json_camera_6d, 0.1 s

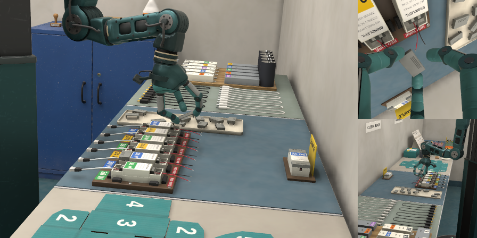R 15 -18 1376, 35 76 54, 73 -59 35, 40, tips 0 -30 152, 21 12 150, -28 16 152. Base. Camera 462, 5 -96 -28
{"arm": {"position": [0.015, -0.018, 1.376], "rotation": [-0.590, -0.268, 0.762, 0.726, -0.589, 0.354], "gripper": 0.040, "thumb": [0.000, -0.030, 0.152], "index": [0.021, 0.012, 0.150], "middle": [-0.028, 0.016, 0.152]}, "base": [0.000, 0.000, 0.000]}

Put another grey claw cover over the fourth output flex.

{"arm": {"position": [-0.020, -0.009, 1.342], "rotation": [-0.818, -0.169, 0.550, 0.535, -0.577, 0.618], "gripper": 0.026, "thumb": [0.000, -0.025, 0.151], "index": [0.020, 0.012, 0.150], "middle": [-0.020, 0.012, 0.150]}, "base": [0.000, 0.000, 0.000]}
